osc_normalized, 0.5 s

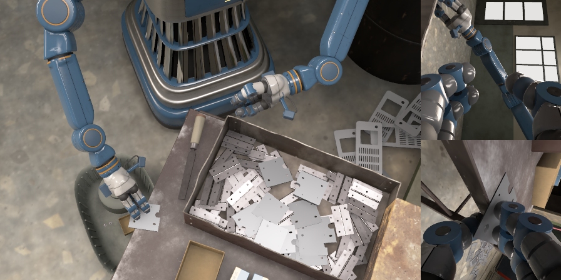R 632 -398 8, 78 25 -57, 54 17 82, 3, tips 0 -14 116, 15 12 121, -15 12 119. L 535 -77 197, -1 -100 -7, 6 -7 100, 30, tips 0 27 116, 15 -25 117, -15 -25 117. Camera 1094 -385 1409, -37 15 -92, 37 93 0

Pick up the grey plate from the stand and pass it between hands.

[-0.001, 0.033, 0.207, 0.067, -0.065, 0.122, 1.00, 0.000, 0.000, 0.000, 0.000, 0.000, 0.000, 0.000, 0.000, 0.000, 0.000, 0.000, 0.000, 0.000, 0.000, 0.000, 0.48, 0.000, 0.000, 0.000, 0.000, 0.000, 0.000, 0.000, 0.000, 0.000]
